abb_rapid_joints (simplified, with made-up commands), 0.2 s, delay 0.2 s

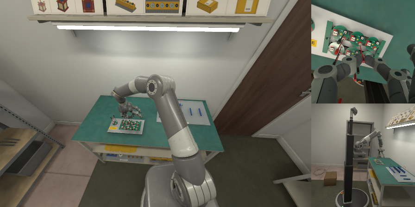R joints -11 51 32 83 -54 69 119, 606 304 152, 1 -10 -99, 10 -99 11, 1, tips 0 -13 175, 30 96 175, 0 11 178, -30 97 175. Torso joints 825. Base. Head -7 46. Camera 20 147 896, 69 -9 -72, -12 -99 0
MoveAbsJ [-11.1,51.0,31.7,83.1,-54.3,68.9,118.8], v10, fine, tool0;
g_MoveTo 1.3;
Set_thumb [0.0,-13.2,175.4];
Set_index [30.3,96.1,175.3];
Set_middle [0.0,11.4,177.7];
Set_ring [-30.3,96.7,175.4];
Set_torso [825.3];
Set_base [0.0,0.0,0.0];
Set_head [-7.1,45.8];

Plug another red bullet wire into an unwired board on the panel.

MoveAbsJ [-11.2,51.7,31.3,83.1,-54.3,68.1,119.2], v30, fine, tool0;
g_MoveTo 0.0;
Set_thumb [0.0,-2.0,170.9];
Set_index [30.3,95.5,175.3];
Set_middle [0.0,-6.2,169.6];
Set_ring [-30.3,95.9,175.5];
